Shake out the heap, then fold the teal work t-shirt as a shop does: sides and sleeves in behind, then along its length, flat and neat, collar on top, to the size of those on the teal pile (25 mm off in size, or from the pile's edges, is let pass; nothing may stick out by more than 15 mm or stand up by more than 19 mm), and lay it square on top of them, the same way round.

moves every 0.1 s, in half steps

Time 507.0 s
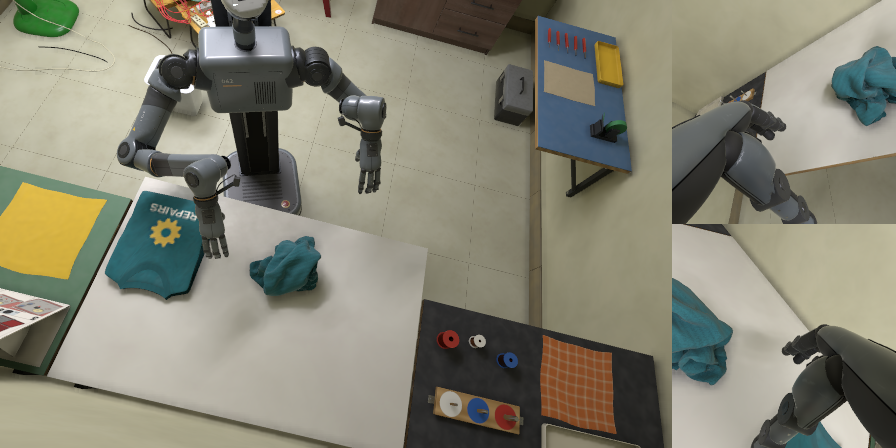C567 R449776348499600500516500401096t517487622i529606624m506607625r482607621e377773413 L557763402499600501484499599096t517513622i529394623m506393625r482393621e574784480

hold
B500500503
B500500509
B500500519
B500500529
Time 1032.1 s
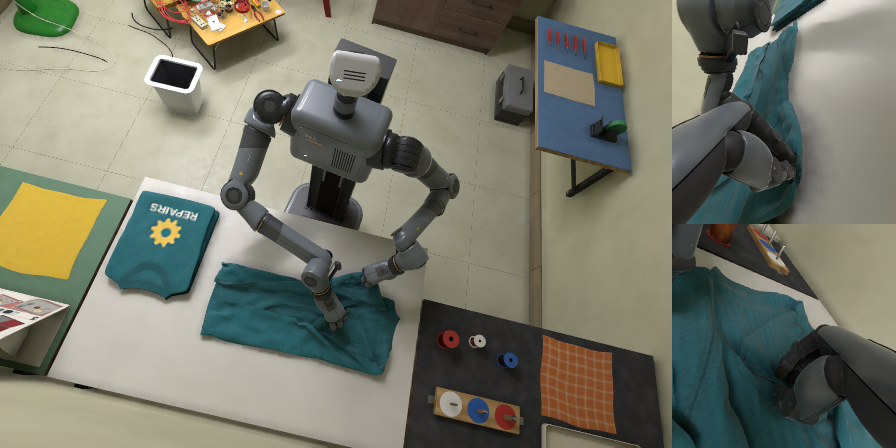C567 R543826298506599492555490417009t518541618i525565623m506569623r485570621e459774382 L573817331500600500594500533000t515461624i524450625m506451625r487453621e641789410

Rt499495503i500501501m500498501r501494500
Rt499493503m500499501r500495500
Rt499494502m500499501r500496500
Rm500498500r500497500
Rt500497501i500501501m500499500
Rt500497501
Rr500499500
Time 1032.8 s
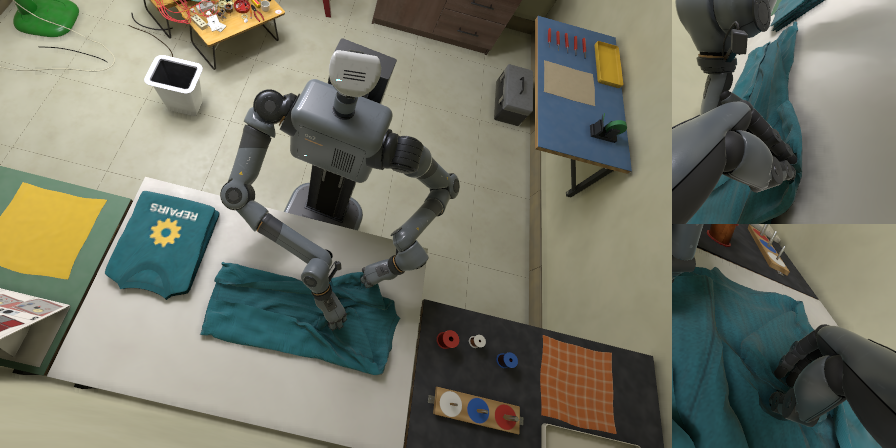C567 R543826298506599492555490417018t517532623i525567624m506566624r486563621e459773382 L573817331500600500594500533000t515461624i524450625m506451625r487453621e641789410

R500496500
R500488500r500499500
R501480502
R501472502e492484493
R498466501t500492501i500504500m500505501r499509500e491480492
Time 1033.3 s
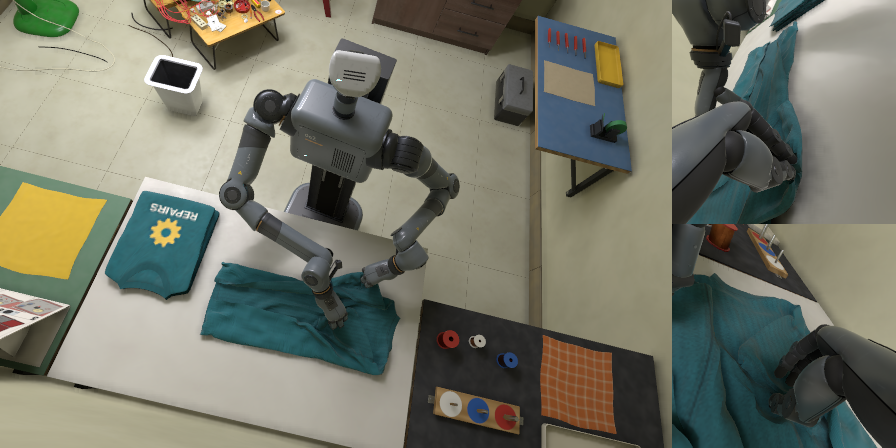C567 R543823299506599492555490417019t517531623i525567625m506566624r486562621e458772382 L573817331500600500594500533000t515461624i524450625m506451625r487453621e641789410

R497466502t500488501i501508500m500508501r499511500
R496472505r499511500
R497478502m500504500
R497486502
hold
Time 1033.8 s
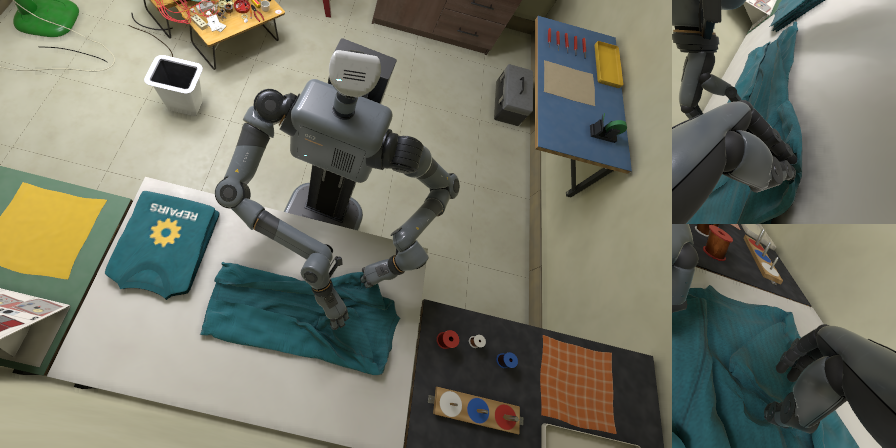C567 R542816299506599491555490417039t517519624i526575625m506575625r485575621e456769381 L573817331500600500594500533000t515461624i524450625m506451625r487453621e641789410

hold
hold
R496500498500494500500t500501500i500499500m500498500r500498500
R492500493500486500500
R485502490499478498500m500499500r500499500
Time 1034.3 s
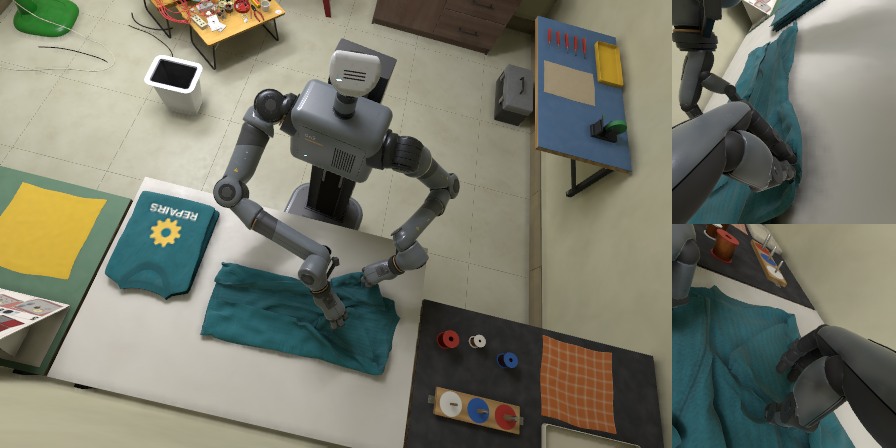C567 R541815299506599492559490420038t517520624i526574625m506573625r485574621e455767381 L573817331500600500594500533000t515461624i524450625m506451625r487453621e641789410

R481502488499470498500i500499500
R480500486500468500500
R483500487500470500500
R480500486499470498500
R480500486497470499500
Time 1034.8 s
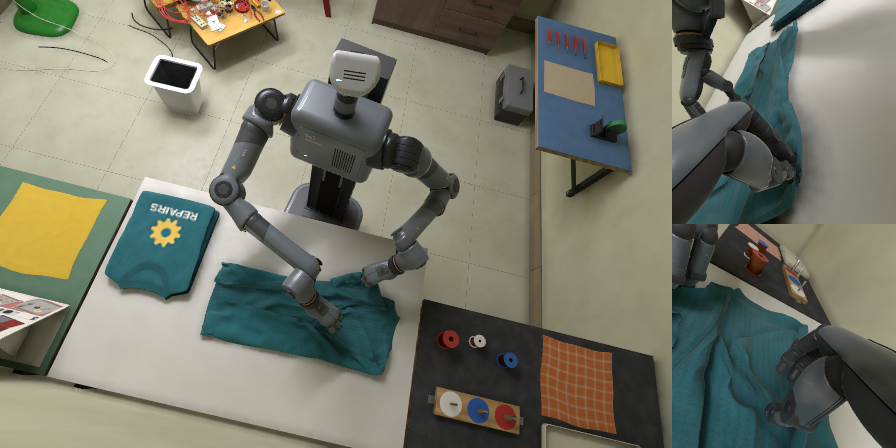C567 R536816295510599494581488442037t517520624i526573625m506573625r485573621e453761378 L573817331500600500594500533000t515461624i524450625m506451625r487453621e641789410

R480500486498470501500
R481500488500470500500
R488500491499476498500
R493500495499484498500
R496500498500492500500
